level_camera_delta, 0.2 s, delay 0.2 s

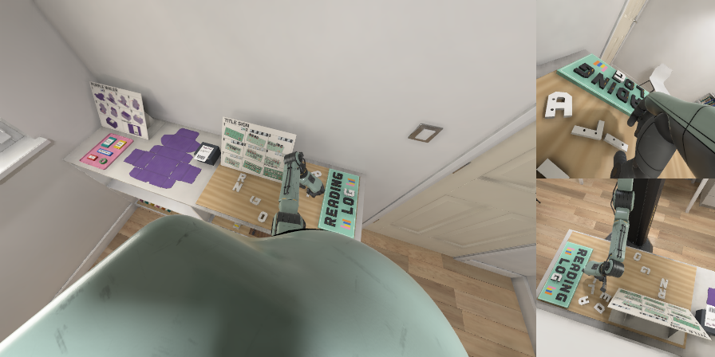R 235 891 468, 0 100 0, 89 0 -46, 34, tips 21 20 134, 21 93 136, 8 53 89, -13 49 79. Base. Head 41 58. Camera 937, 0 85 52, 100 0 0

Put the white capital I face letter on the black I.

R499512500500500501501i501499500m500500500r500499499 B500500500
